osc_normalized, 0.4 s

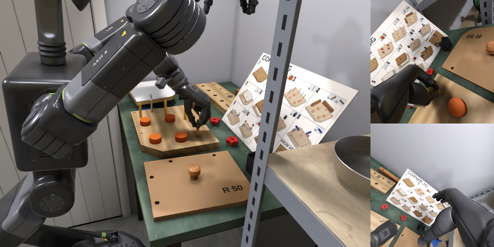R 492 -78 433, 0 0 -100, 100 0 0, 96, tips 15 -12 123, 21 106 124, 4 106 125, -13 107 122, -28 104 102. L 434 -39 82, 4 0 -100, -86 50 -4, 0, tips 16 -39 124, 24 -50 125, 6 -54 125, -10 -43 56, -22 -41 51. Base. Camera 159 -761 492, 27 84 -47, 95 -30 1

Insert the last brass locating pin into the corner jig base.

[0.000, 0.000, 0.000, 0.000, 0.000, 0.000, -1.00, 0.000, 0.000, 0.000, 0.000, 0.000, 0.000, 0.000, 0.000, 0.000, 0.000, 0.000, 0.000, 0.000, 0.000, 0.000, 0.000, 0.000, -0.053, 0.000, 0.000, 0.000, 1.00, 0.000, 0.000, 0.000, 0.000, 0.000, 0.000, 0.000, 0.000, 0.000, 0.000, 0.000, 0.000, 0.000, 0.000, 0.000, 0.000, 0.000, 0.000]
